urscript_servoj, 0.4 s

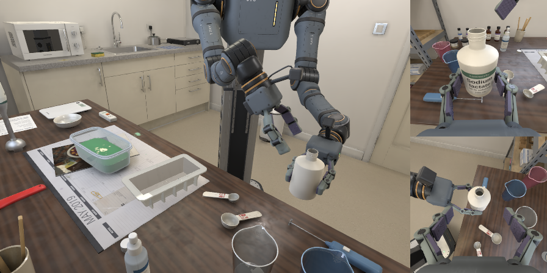R joints 37 -10 74 23 -85 -49, 668 -21 239, 36 55 -75, 83 -55 0, 103. L joints 22 -6 62 65 -39 101, 695 18 148, 72 -64 -28, -66 -75 0, 62. Torso joints 793. Camera 1157 -243 501, -89 4 -45, 3 100 2
servoj([0.6524, -0.1744, 1.2951, 0.4084, -1.4843, -0.8538]) # right
rq_move(8) # right
servoj([0.3914, -0.1120, 1.0830, 1.1348, -0.6840, 1.7702]) # left
rq_move(106) # left
set_torso([0.793])

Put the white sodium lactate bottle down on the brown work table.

servoj([0.7146, -0.2173, 1.0381, 0.3821, -1.2905, -0.9039]) # right
rq_move(26) # right
servoj([0.3895, -0.1123, 1.0866, 1.1351, -0.6849, 1.7705]) # left
rq_move(121) # left
